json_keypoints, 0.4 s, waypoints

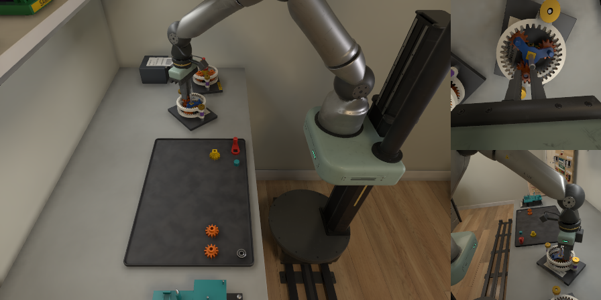R 584 -113 78, 0 0 -100, 46 89 0, 13. Base. Camera 441 762 662, 0 -71 -71, -100 0 1
{"arm": {"points": [583.9, -113.2, 198.3, 576.7, -128.1, 78.3, 591.9, -98.6, 78.3]}, "base": [0.0, 0.0, 0.000]}

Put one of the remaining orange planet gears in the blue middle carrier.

{"arm": {"points": [583.9, -113.2, 198.4, 573.2, -134.8, 78.4, 595.2, -91.9, 78.4]}, "base": [0.0, -0.1, 0.000]}
